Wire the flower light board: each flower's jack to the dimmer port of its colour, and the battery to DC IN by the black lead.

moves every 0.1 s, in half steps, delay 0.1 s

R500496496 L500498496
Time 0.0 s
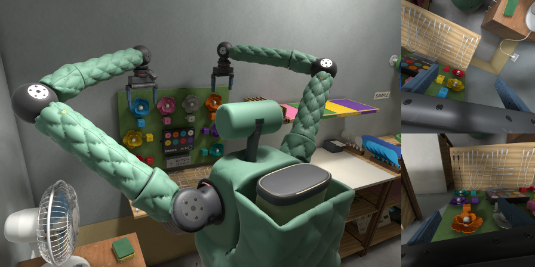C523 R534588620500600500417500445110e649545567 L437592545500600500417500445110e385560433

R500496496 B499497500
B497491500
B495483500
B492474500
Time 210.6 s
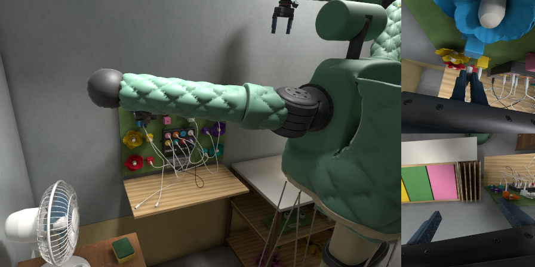C523 R611509642500600500417500445110e727466589 L429635586477583551591500541010e437547438

L499498506502498501500
L500496509
L500496509
L499496511
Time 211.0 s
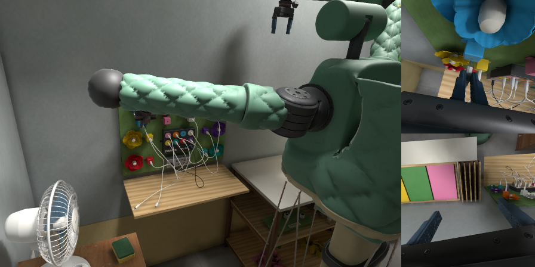C523 R611509642500600500417500445110e727466589 L428635588476583551591500542010e437548439

L498496512
L496494512
L495494513
L495494513
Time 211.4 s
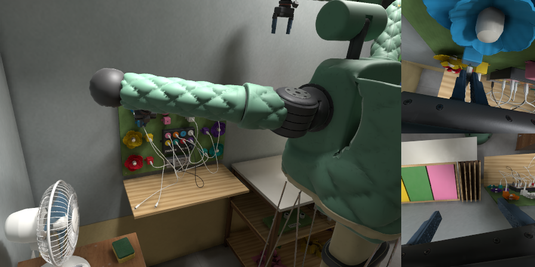C523 R611509642500600500417500445110e727466589 L427635591477583551591500542010e437548442

L495496513
L494496515
L495496513
L495496513
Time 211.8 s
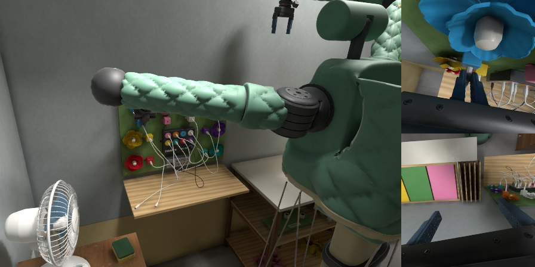C523 R611509642500600500417500445110e727466589 L427635592477583550591500542010e437548444

hold
hold
hold
L500496504
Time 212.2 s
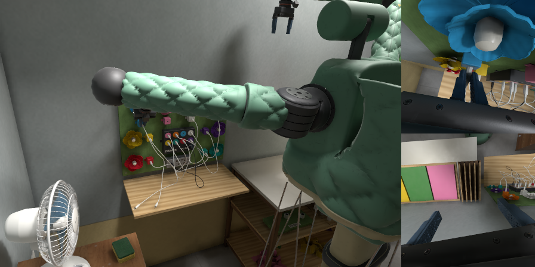C523 R611509642500600500417500445110e726466590 L427635592477584550591500542010e437548445

L505496496
L506496494
hold
hold
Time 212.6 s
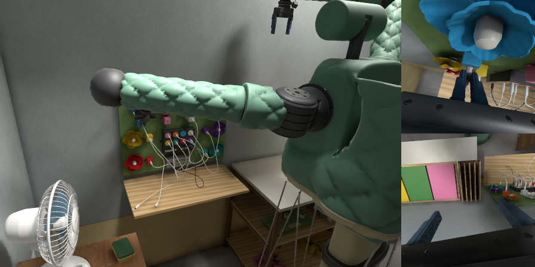C523 R610510643500600500417500445110e726466590 L427635592476583551591500542010e437548443

L505494496
hold
hold
hold
L505494496500500500512
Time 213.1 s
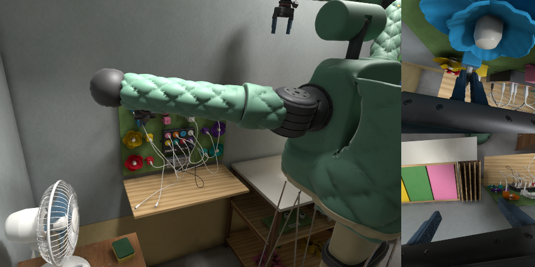C523 R611509643500600500417500445110e727466589 L427635592476582551591500542010e437548443

hold
hold
L506494494
hold
L507494488
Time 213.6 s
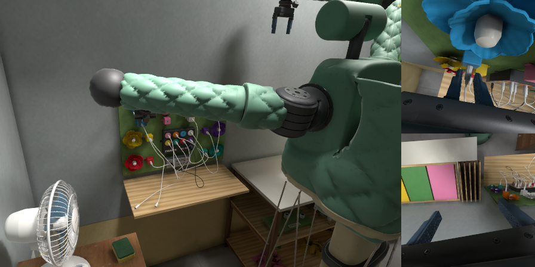C523 R611509642500600500417500445110e727466589 L427634591476582552591500542022e437548442

L513492471
L521490443
L528490418498498499504
L530500402489482492500e503502452
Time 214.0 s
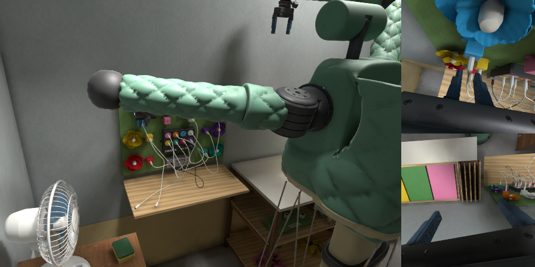C523 R611510643500600500417500445110e727466589 L429634585476582551591500542022e437548435

L528514401476460485500e502492488
L523530415468446479500
L515542429468440471500
L508552438471436469500
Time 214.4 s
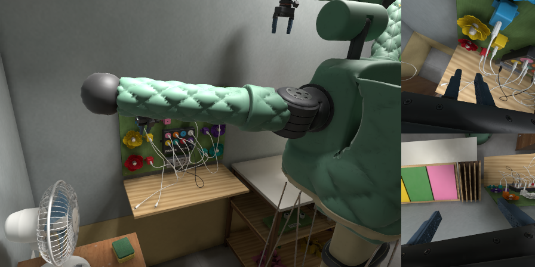C523 R611509641500600500417500445110e727466589 L434635566474589537581499559026e438548426

L506558442478434470500e496508532
L502564445485432474500
L501566448491432479500
L500576450496430486500
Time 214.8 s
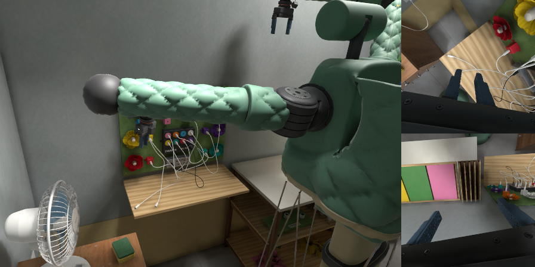C523 R611510643500600500417500445110e727466589 L435650552486599507537499593026e437550428

L499580456497432496500e497532519
L494586465499432506500e497528528
L493588471497434514500e495528543
L492592473493436521500e496532562
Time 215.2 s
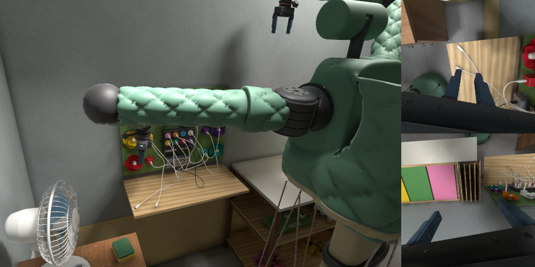C523 R611509642500600500417500445110e727466589 L434665543491600499491500600026e437557429

L490588476489440526500
L492592477482442529500
L493594478478444529500
L493590483476448528500e512558622
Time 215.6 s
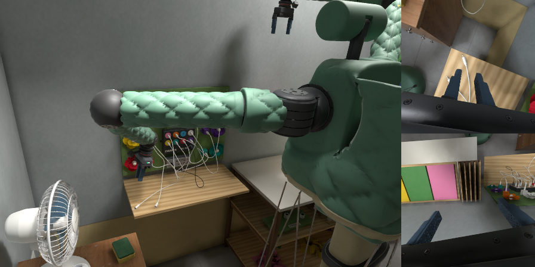C523 R611509643500600500417500445110e727466589 L431690537476595482441501581026e436565442

L494588486474452527500e519564626
L497574494476460519500e523578596
L499564493479468514500e525586568
L499546493486480509500
